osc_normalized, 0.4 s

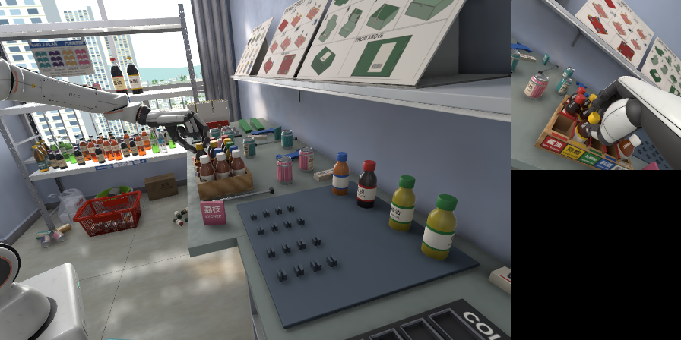R 660 158 967, 40 -19 -90, 80 -41 44, 22, tips 21 43 177, 34 86 179, 9 87 178, -14 61 79, -31 59 72. Base. Camera 291 -667 1219, 55 74 -39, 78 -63 -8

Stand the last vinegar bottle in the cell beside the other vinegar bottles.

[-0.002, 0.004, 0.093, 0.000, 0.000, 0.000, 0.58, 0.000, -0.022, 0.002, 0.001, 0.029, -0.004, 0.000, 0.035, 0.003, 0.000, 0.000, 0.000, 0.000, 0.000, 0.000, 0.000, 0.000, 0.000]
